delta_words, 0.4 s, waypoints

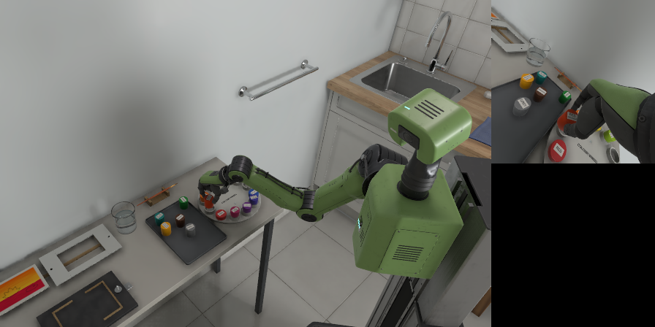R -86 1010 995, -5 100 3, -83 -6 56, 16, tips 15 25 124, 15 68 125, 6 43 64, -10 42 56. Base. Camera 1117, 3 65 76, 100 -4 0

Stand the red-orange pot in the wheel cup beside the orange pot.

R down 20 away 28 cw 4 close 14t501514497i502486496m500502499r500501499
